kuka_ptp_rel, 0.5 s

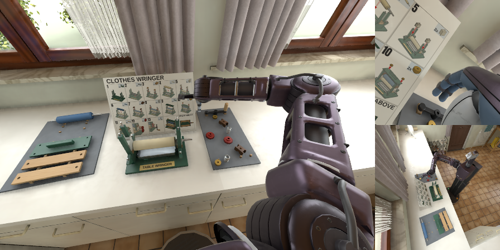R joints 103 63 -110 110 44 -78 92, 540 -328 174, 14 -10 -98, 79 -58 17, 50, tips 12 8 104, 20 70 105, 6 71 105, -9 34 55, -18 33 50. Torso joints 774. Base. Head -28 46. Camera 122 -42 562, 61 -32 -72, -47 -88 0

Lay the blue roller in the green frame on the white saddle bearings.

PTP_REL {A1 0.07, A2 -0.33, A3 0.04, A4 0.24, A5 0.00, A6 -0.49, A7 0.30}
GRIP(50.1)
SET_base({forward 33.2, left 77.2, turn_left 3.54})
